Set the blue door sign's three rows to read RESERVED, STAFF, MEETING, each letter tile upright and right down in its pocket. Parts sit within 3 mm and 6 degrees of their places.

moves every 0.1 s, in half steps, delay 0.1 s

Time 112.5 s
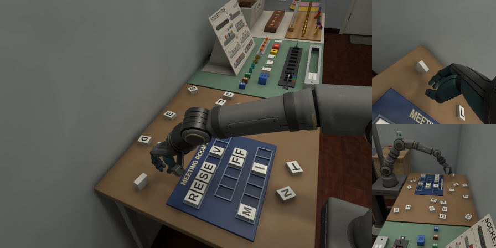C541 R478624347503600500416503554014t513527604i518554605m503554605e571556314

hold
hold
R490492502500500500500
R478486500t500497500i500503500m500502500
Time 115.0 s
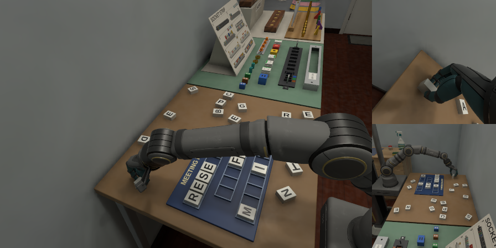C541 R458633346500600500420500560018t513525605i518556605m503555605e555570313

Rt500499500i500495500
Rt500507498i500497499m501498499
Rt502521492i499489496m501494497
Rt504533484i499482492m501490495
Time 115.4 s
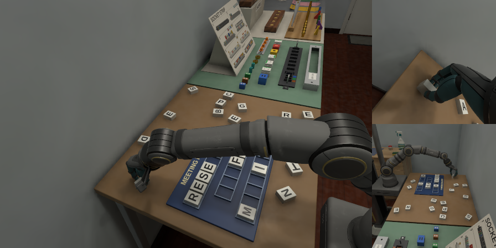C541 R458633346500600500420500560014t513525605i518553605m503552605e555570313

Rt504534482i499480490m500488494
Rt504533483i499479490
Rt504532483
hold
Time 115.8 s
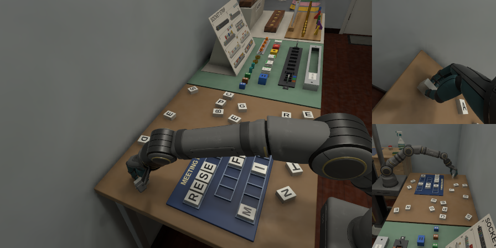C541 R458633346500600500420500560012t513528604i520552605m503552605e555570313

Ri494481491m501487494
Ri493483492
hold
hold
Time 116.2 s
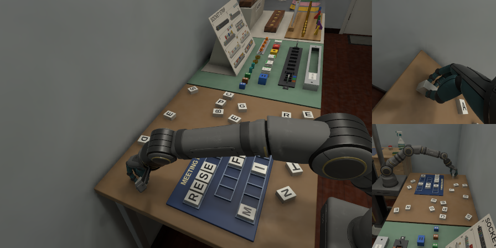C541 R458633345500600500420500560012t510527604i521550604m504553605e555570313

R502486502t508533483
R503474504
R511460508500498500500
R525456516500496500500t505533482i502480491m501490495
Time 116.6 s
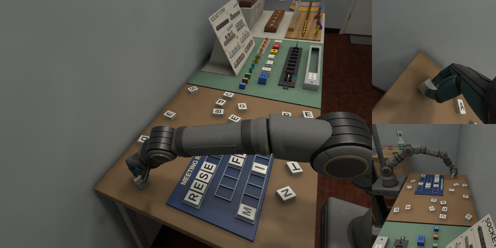C541 R458630346500600500420500560011t514527604i514552604m503550604e555570313

R558456535500490500500
R592460554500486500500
R618462568500482500500
R632464576500480500500
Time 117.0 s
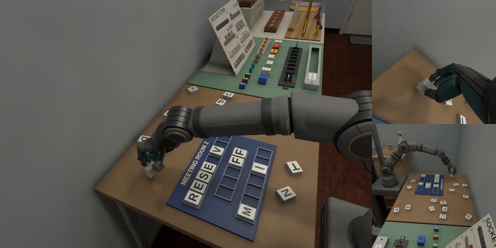C541 R469623352500600500417500555012t514528604i523552605m504552605e563562315

R634476580500478498500
R636488580500478498500
R636498580500478498500
R636498580500478500500
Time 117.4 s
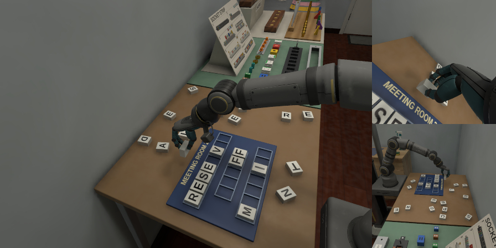C541 R493619366500600500410500544012t513528604i523551604m504553605e582552320

R634500580500478500500
R634500580500478498500
R634506580500478498500
R634514580500478498500
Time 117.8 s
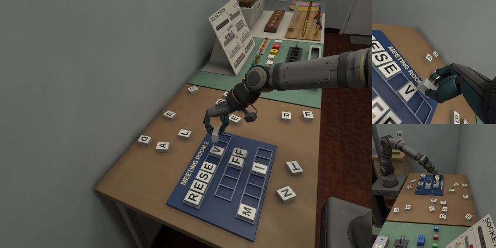C541 R517619380500600500405500532012t513528604i523551604m504553605e594548321

R632524580500478500500
R628530577500478500500t506533482i494479490m500487494
R614530569500480500500
R594526554500484498500
